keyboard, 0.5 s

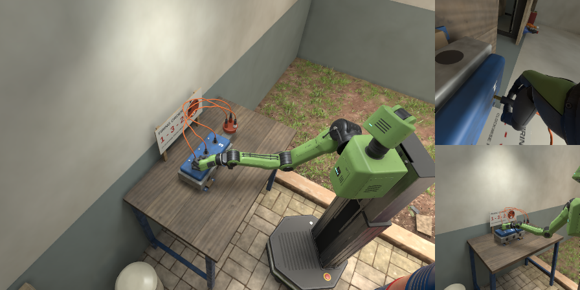R -110 1225 866, -72 33 61, -66 -2 -75, 3, tips 17 33 106, 18 58 108, 7 45 62, -10 43 55. Base. Camera 1389, 1 78 62, 100 -1 0

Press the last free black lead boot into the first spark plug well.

> f18 w2 x3 thumb 0 5 -3 index 2 -4 -4
